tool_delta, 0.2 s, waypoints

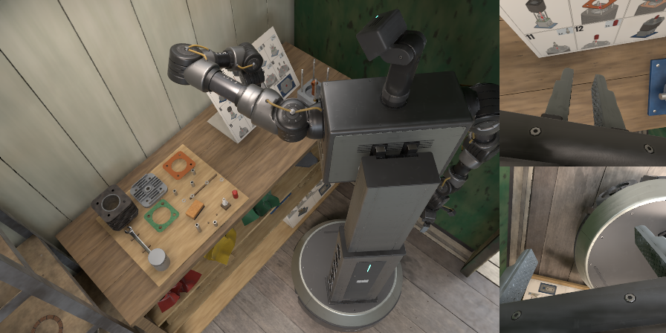R 615 1794 776, 0 100 0, -23 0 -97, 110. L -114 1289 1069, -10 97 20, 90 0 43, 22. Base. Camera 2332, -8 85 52, 100 9 0

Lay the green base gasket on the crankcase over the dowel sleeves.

R500500500 L497483526500499500500 B500500500
